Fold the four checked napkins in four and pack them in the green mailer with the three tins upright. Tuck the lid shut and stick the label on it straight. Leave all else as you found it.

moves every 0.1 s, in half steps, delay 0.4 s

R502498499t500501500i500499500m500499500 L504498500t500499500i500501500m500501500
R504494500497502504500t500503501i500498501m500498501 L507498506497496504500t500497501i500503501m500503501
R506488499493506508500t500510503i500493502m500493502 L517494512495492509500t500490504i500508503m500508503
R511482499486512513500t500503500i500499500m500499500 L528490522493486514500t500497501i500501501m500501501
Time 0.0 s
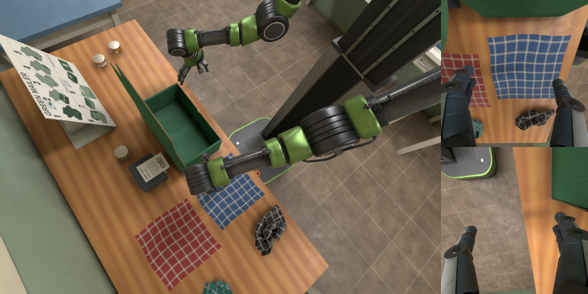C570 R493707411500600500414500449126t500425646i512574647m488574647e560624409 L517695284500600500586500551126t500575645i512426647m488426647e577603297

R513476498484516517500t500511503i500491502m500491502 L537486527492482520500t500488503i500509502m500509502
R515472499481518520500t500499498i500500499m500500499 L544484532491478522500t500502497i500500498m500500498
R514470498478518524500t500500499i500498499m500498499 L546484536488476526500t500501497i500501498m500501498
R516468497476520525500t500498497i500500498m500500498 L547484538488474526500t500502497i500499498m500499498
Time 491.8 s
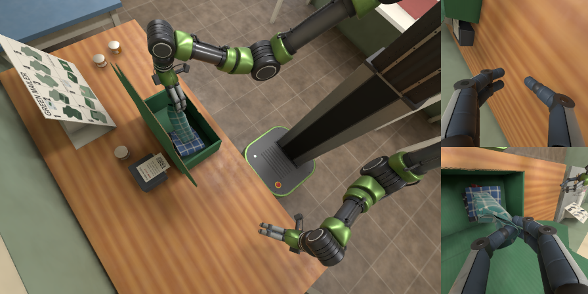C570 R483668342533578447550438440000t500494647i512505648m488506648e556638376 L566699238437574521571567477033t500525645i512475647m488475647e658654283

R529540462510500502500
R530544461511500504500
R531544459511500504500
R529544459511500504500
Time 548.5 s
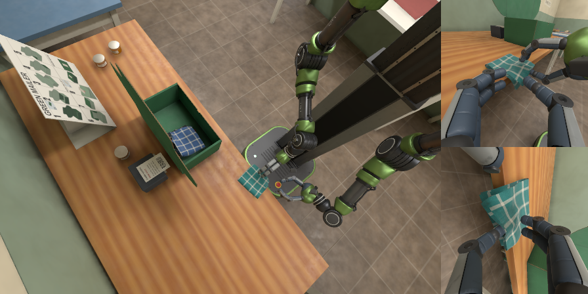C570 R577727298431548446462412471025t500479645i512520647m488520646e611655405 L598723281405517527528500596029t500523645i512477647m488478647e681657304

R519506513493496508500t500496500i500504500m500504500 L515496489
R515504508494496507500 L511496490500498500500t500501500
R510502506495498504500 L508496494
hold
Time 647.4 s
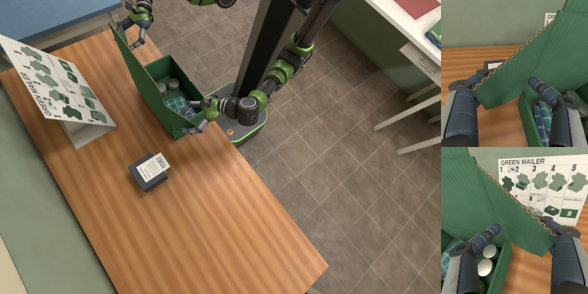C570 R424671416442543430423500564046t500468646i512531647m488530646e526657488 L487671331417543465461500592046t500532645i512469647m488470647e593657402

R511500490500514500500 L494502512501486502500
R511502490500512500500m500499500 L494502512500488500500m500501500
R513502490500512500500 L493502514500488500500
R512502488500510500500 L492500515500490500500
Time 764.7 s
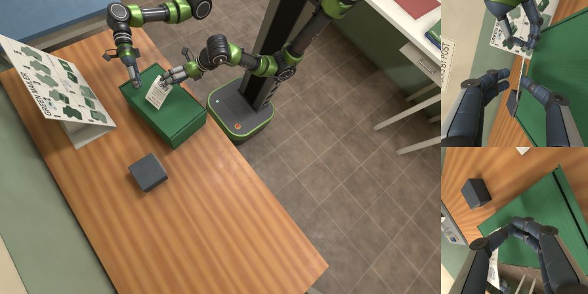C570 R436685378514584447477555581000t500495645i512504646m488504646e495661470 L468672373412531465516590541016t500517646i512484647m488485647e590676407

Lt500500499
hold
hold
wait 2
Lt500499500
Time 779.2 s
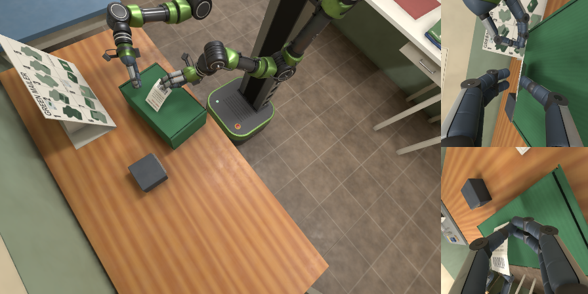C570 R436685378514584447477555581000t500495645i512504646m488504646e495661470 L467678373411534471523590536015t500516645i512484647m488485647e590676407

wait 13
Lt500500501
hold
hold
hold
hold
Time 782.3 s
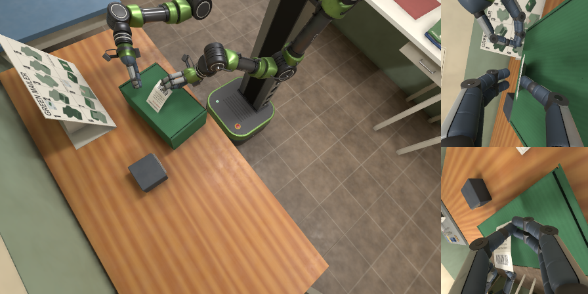C570 R437685377514584447477555581000t500495645i512504646m488504646e496661470 L468682374411536472524589538016t500517645i512484647m488485647e591676407

R545514465500496500500 L504520503514500487500
R545514465500496500500 L503516501511500490500
R544516466500496500500 L503512501507500492500
R539514470 L503508501506500495500
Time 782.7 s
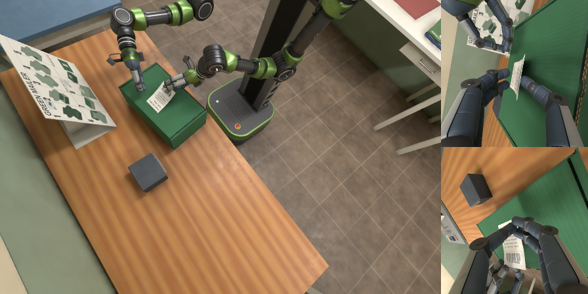C570 R442687373515584448476554580000t500495645i512504646m488504646e498662468 L470687376415547476532583546016t500517645i512484647m488485647e589676406

R534510477
R524506484500498500500 L500502500
R515502490
hold
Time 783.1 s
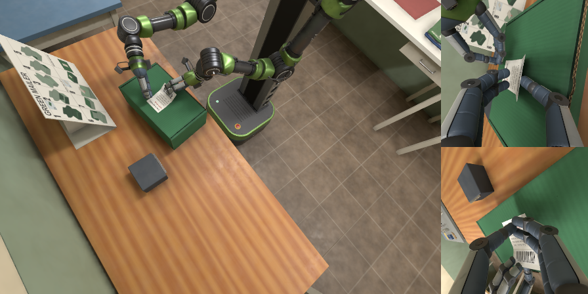C570 R449690367517584448474554580000t500495645i512504646m488504646e501662466 L470690376418553479537578551016t500517645i512484647m488485647e587675405

hold
L503498501
hold
hold
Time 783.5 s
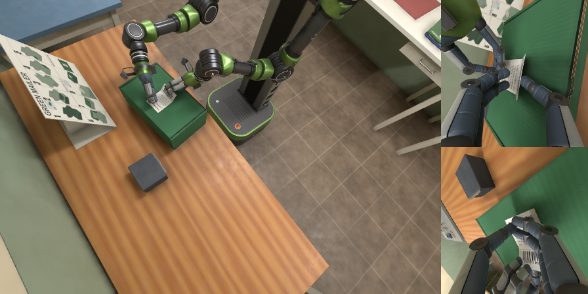C570 R453691365517584449474554580000t500495645i512504646m488504646e502662466 L470691376419554479538576552016t500517645i512484647m488485647e586675405

hold
hold
hold
Lt500499500
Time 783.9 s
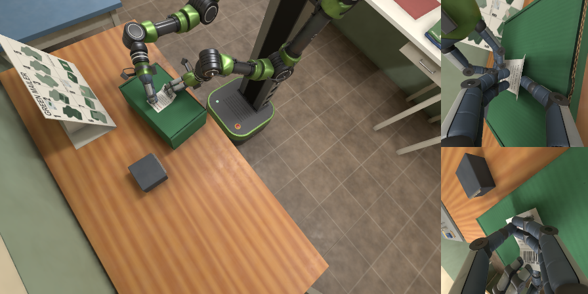C570 R453691364517584448473554580000t500495645i512504646m488504646e502662466 L470691376419554479538577552016t500517645i512484647m488485647e586675405

hold
hold
hold
hold
hold
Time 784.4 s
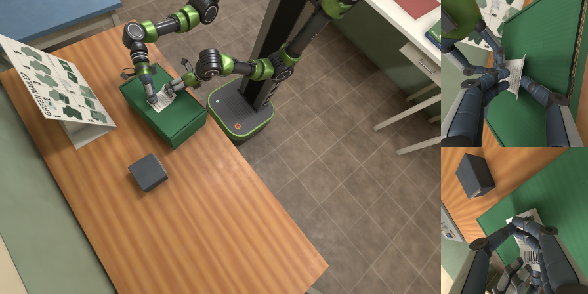C570 R453691364517584448473554580000t500495645i512504646m488504646e502662466 L470691376419554479538577552016t500517645i512484647m488485647e586675405

hold
hold
Lt500501500
hold
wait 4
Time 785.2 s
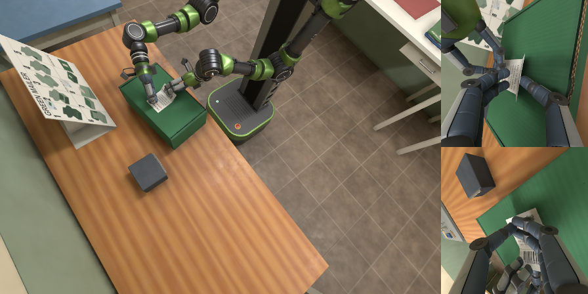C570 R453691365517584448473554580000t500495645i512504646m488504646e502662466 L470691376419554479538577552016t500517645i512484647m488485647e586675405

Lt500499500
hold
hold
hold
hold
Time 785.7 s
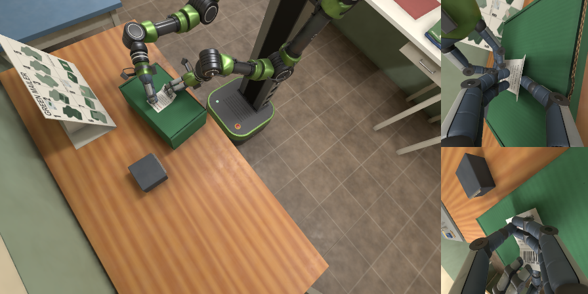C570 R453691364517584448473554580000t500495645i512504646m488504646e502662466 L470691376419554479538577552016t500518646i512484647m488485647e586675405

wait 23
Lt500501500
hold
hold
hold
hold
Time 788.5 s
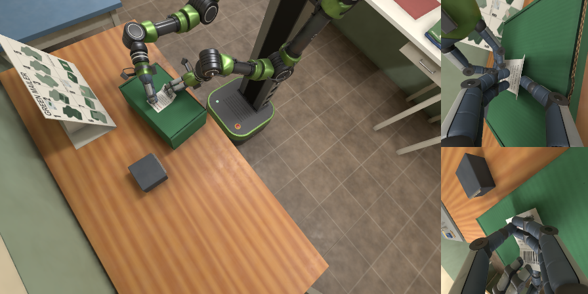C570 R453691364517584448473554580000t500495645i512504646m488504646e502662466 L470691376419554479538577552016t500517646i512484647m488485647e586675405

Lt500499500
hold
R503502501
R507508501
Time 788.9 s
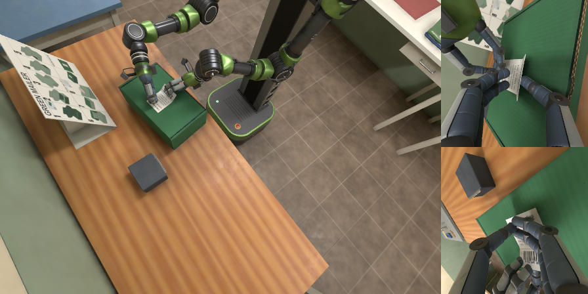C570 R453691364517584448473554580000t500495645i512504646m488504646e502662466 L470691376419554479538577552017t500518646i512484647m488485647e586675405

R511512499
R513516498
R511518499
R507520501
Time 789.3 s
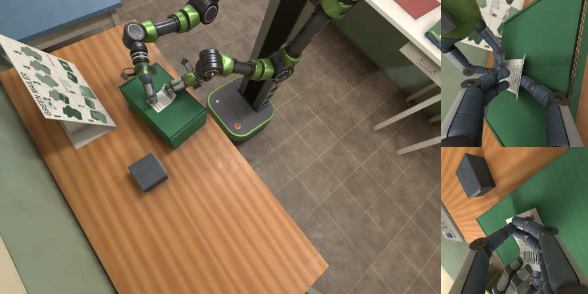C570 R453692364517584448473554580000t500495645i512504646m488504646e502662466 L470691376419554479538577552016t500517646i512484647m488485647e586675405

R503518501
hold
hold
Lt500500499
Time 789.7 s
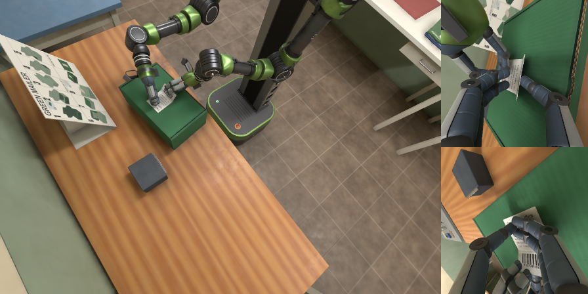C570 R454695364517584449474554580000t500495645i512504646m488504646e503663466 L470691376419554479538577552016t500517646i512484647m488485647e586675405

R503498501
R503490501
R513486490
R529486473
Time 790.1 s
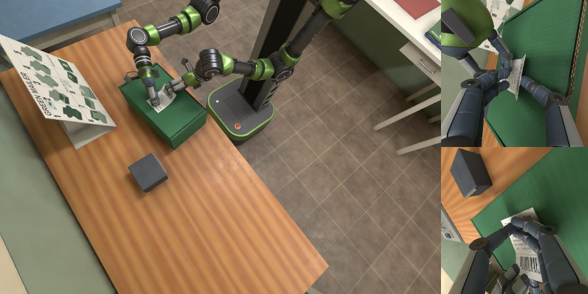C570 R454696364517584448473554580000t500495645i512503645m488503646e503663466 L470691376419554479538577552016t500517645i512484647m488485647e586675405

R534496469 Lt500500501
R527508478
R512514492
hold
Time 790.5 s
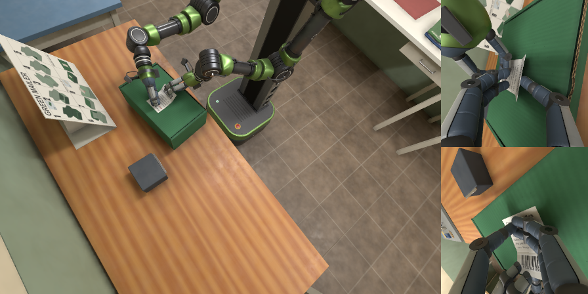C570 R456695363517584449474554580000t500495645i512504646m488504646e504663466 L470691376419554479538577552016t500517645i512484647m488485647e586675405

hold
hold
R502498499
R502490499
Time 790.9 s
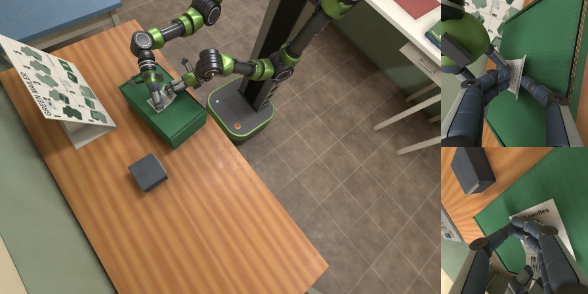C570 R459696360517584448473554580000t500495645i512503646m488503646e505663465 L470691376419554479538577552016t500517646i512484647m488485647e586675405

R492486511
R473486528
R459492544
R450496553
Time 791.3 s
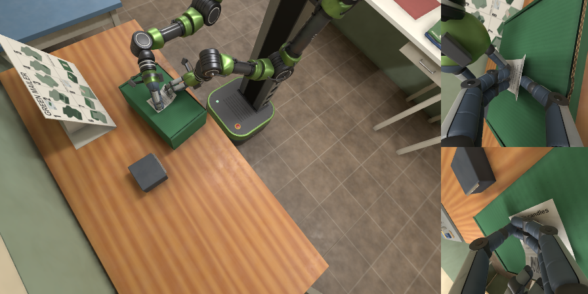C570 R459696360517584449474554580000t500495645i512504646m488504646e505663465 L470691376419554479538577552016t500517646i512484647m488485647e586675405

R459504544
R475512527
R493514512
hold
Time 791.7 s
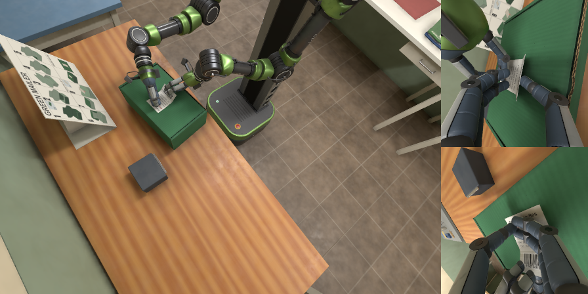C570 R453694365517584448473554580000t500495645i512504646m488504646e503663466 L470691376419554479538577552016t500517646i512484647m488485647e586675405

R501504502
hold
R503498501
R503490501
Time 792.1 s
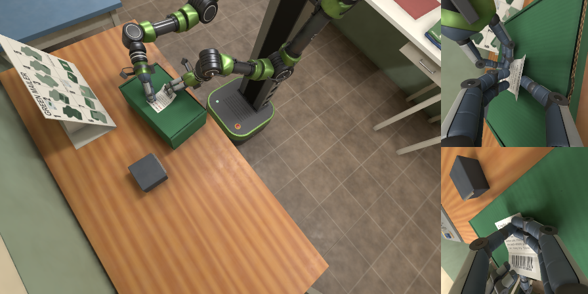C570 R450696369517584448473555580000t500495645i512503646m488503646e502663468 L470691376419554479538577552016t500517646i512484647m488485647e586675405

R517486516 Lt500500499
R540486538
R548498546
R536510534
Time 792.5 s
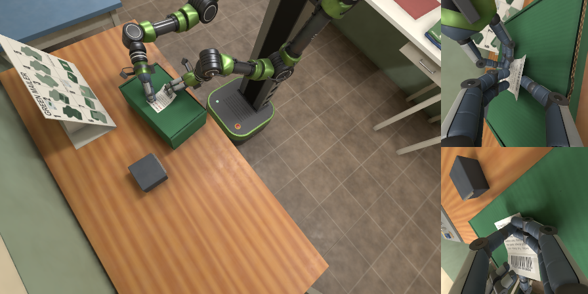C570 R450696369517584448473554580000t500495645i512503646m488504646e502663468 L470691376419554479538577552016t500517646i512484647m488485647e586675405

R517514516
hold
Lt500499500
Lt500499500
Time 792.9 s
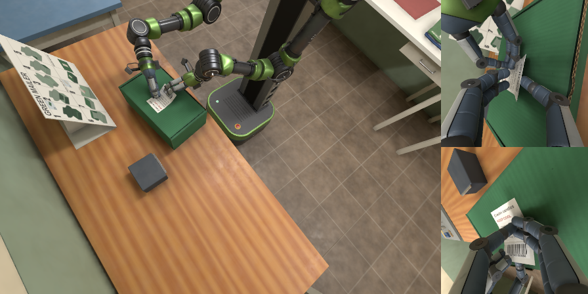C570 R456695374517584448473554580000t500495645i512504646m488503646e508667473 L470691376419554479538577552016t500517645i512484647m488485647e586675405

R503496501
R503488501 Lt500498500
R512486488
R525488468
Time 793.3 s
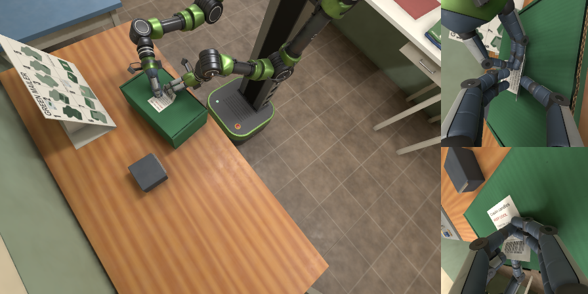C570 R456696375517584448473554580000t500495645i512503646m488503646e508668473 L470691376419554479538577552017t500518645i512484647m488485647e586675405

R529498462
R521510475
R510512489 Lt500500501
R504510498
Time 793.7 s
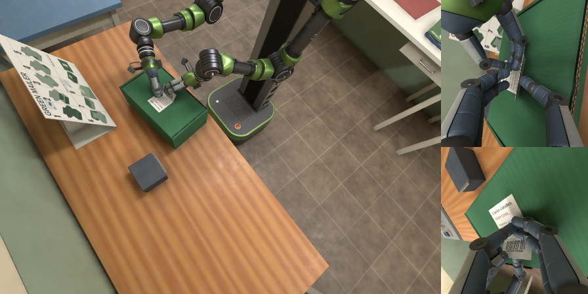C570 R458695373517584449474554580000t500495645i512504646m488504646e508668473 L470691376419554479538577552015t500516645i512484647m488485647e586675405

Lt500501500
hold
hold
hold
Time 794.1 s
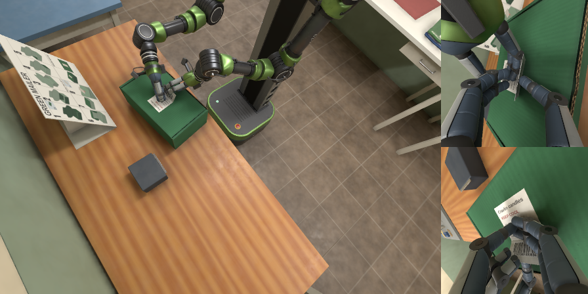C570 R460696370517584449473554580000t500495645i512504646m488503646e509667471 L470691376419554479538577552015t500516646i512484647m488485647e586675405

hold
L504498503503500496500
L504500505506500493500t500499500
L504500505507500492500
L504500505509500491500
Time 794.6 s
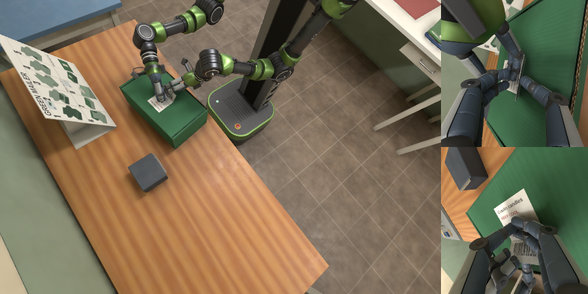C570 R460696370517584448473554580000t500495645i512503646m488503646e509667471 L470691376419554479538577552016t500518646i512484647m488485647e586675405

L507500506509500491500
L507500506507500492500
L507498506507500492500
L505498506508500494500
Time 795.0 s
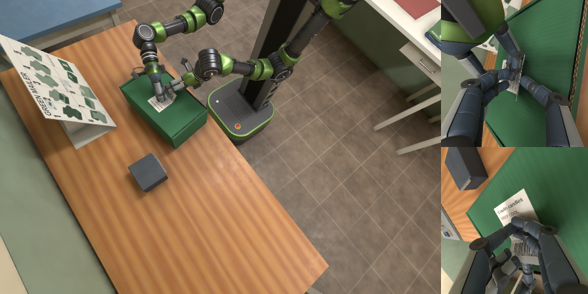C570 R460696370517584448473554580000t500495645i512503646m488503646e509667471 L470691377420558481540574554016t500517646i512484647m488485647e585675404

L505498506508500494500
L507500506506500495500
L507500506505500496500
L508500507503500496500
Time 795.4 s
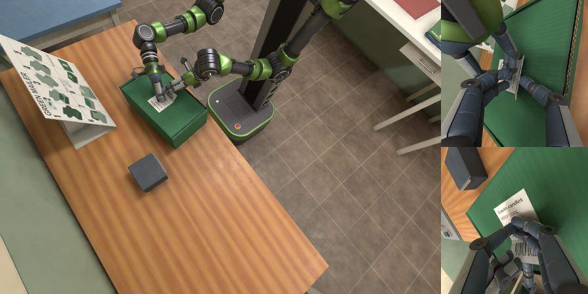C570 R460696370517584448473554580000t500495645i512503646m488503646e509667471 L471691378423562484544569557016t500517646i512484647m488485647e583674403

L509498509
L511498510501500497500
L511498510
L511498510502500499500
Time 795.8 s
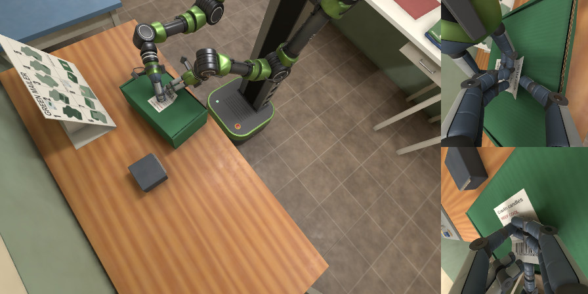C570 R460696370517584448473554580000t500495645i512503646m488503646e509667471 L472692379425565486546566560016t500517646i512484647m488485647e582674403

hold
L504498505
hold
hold
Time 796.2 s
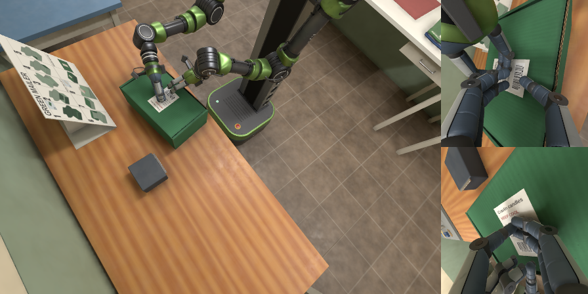C570 R460696370517584448473554580000t500495645i512503646m488503646e509667471 L474691380426566486547565560016t500517646i512484647m488485647e583674404

L508492503t500502500i500498500m500498500
L516486506t500504500i500497500m500496500
L523480507i500497500
R503500501 L528476509t500503500i500497500m500496500
R503494501 L529476506t500502500i500497500m500497500
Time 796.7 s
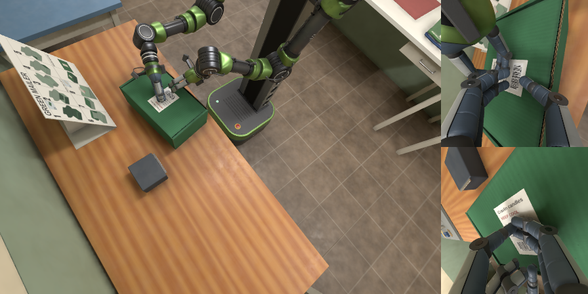C570 R460696370517584448473554580000t500495645i512503646m488503646e509667471 L474691381426566487547564561016t500517646i512484647m488485647e584674404

R504488500 L531476505t500503500i500496500m500496500
R514488496 L530478499498500501500t500504500i500496500m500496500
R524490491 L531480492495500503500
R533496486 L536482483490502502500t500505500i500495500m500495500
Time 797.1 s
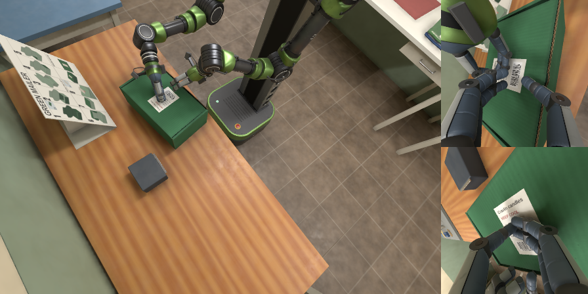C570 R460696370517584448473554580000t500495645i512503646m488503646e509667471 L478688382426566487546564561023t500521646i512481647m488480647e586675405

R534498484 L542482476485502505500i500497500m500497500
R525506488 L545482470479504508500t500506500i500494500m500494500
R515512495 L549484463475504508500t500503500i500497500m500497500
R506512499 L552484460471506509500t500506500i500494500m500494500
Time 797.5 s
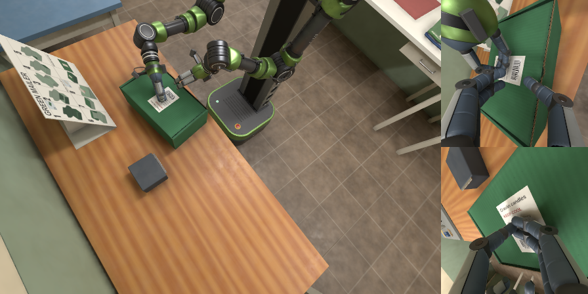C570 R462695369517584449473554580000t500495645i512504646m488504646e510668471 L483685381426565486546566560031t500525646i512477647m488476647e589676405

L553484457469506510500t500503500i500497500m500497500
L554486455468506511500t500506500i500493500m500493500
L553486453468504511500t500503500i500497500m500497500
R502494499 L551488454468504511500t500507500i500493500m500493500
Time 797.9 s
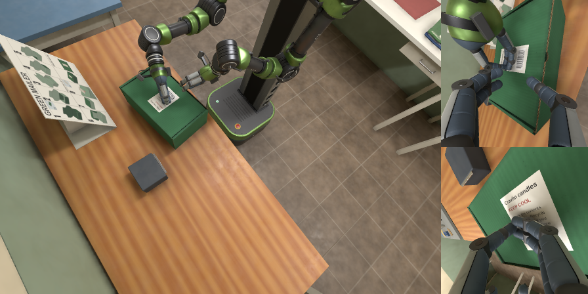C570 R466696367517584449473554580000t500495645i512504646m488504646e512668471 L490682376423560480545574551042t500530646i512472647m488471647e596677407

R504488503 L549490455468504511500t500503500i500497500m500497500
R513488514 L545490459471504509500t500507500i500493500m500493500
R527492529 L540492463474504510500t500503500i500496500m500497500
R539496539 L535492470479504508500t500507500i500493500m500493500
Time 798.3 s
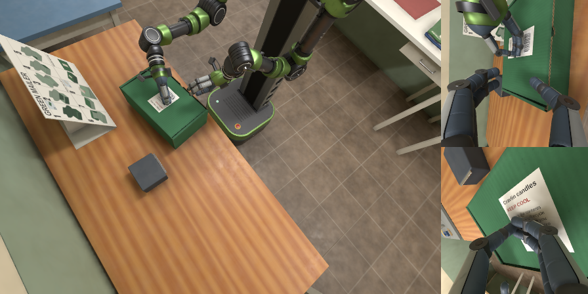C570 R466696367517584448473554580000t500495645i512503646m488504646e512668471 L499680368418551473541584535052t500535646i512466647m488466647e606677411

R539500541 L529492477483502506500
R530506530 L518494487488500503500
R517512516
R505512506
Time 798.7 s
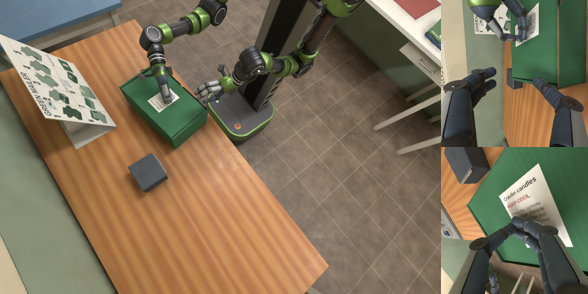C570 R468695369517584449473554580000t500495645i512504646m488504646e515670474 L505678361415541468537591519063t500541646i512460647m488461647e613677416

hold
hold
hold
R501494502
